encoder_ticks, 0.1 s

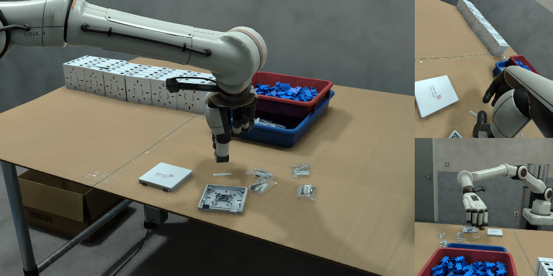R joints 56 58 46 11 93 -125, 572 -514 50, 1 1 -100, 84 54 1, 10, tips 24 42 154, 25 86 156, 9 62 106, -14 57 94, -30 55 85. Torso joints 378. Camera -267 -973 529, 79 46 -42, 49 -87 -2
2686,2710,2569,2170,3111,621,10,24,42,154,25,86,156,9,62,106,-14,57,94,-30,55,85,378

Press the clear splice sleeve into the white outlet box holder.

2685,2732,2554,2181,3103,608,7,24,46,155,25,85,157,9,62,106,-14,57,94,-29,55,85,378
